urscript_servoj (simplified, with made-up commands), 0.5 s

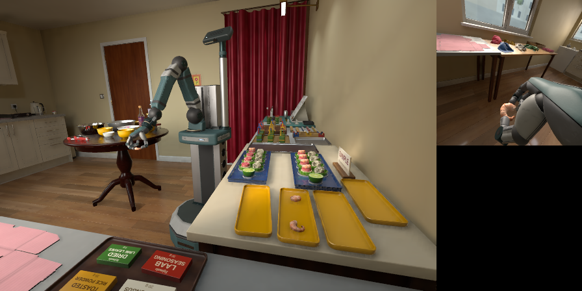R joints 14 11 139 -14 40, 516 -76 42, 32 33 -89, 71 -70 -1, 17, tips 17 23 107, 17 67 108, 6 44 68. Torso joints 519. Base. Camera 1307 834 314, -86 -45 -23, -46 89 -4
servoj([0.2372, 0.1869, 2.4318, -0.2508, 0.7063])
rq_move(209)
set_thumb([0.017, 0.023, 0.107])
set_index([0.017, 0.067, 0.108])
set_middle([0.006, 0.044, 0.068])
set_torso([0.519])
set_base([0.000, 0.000, 0.0000])

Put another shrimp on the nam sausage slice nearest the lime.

servoj([0.2372, 0.1884, 2.4301, -0.2500, 0.7060])
rq_move(217)
set_thumb([0.017, 0.025, 0.106])
set_index([0.017, 0.064, 0.107])
set_base([-0.110, 0.002, -0.0420])
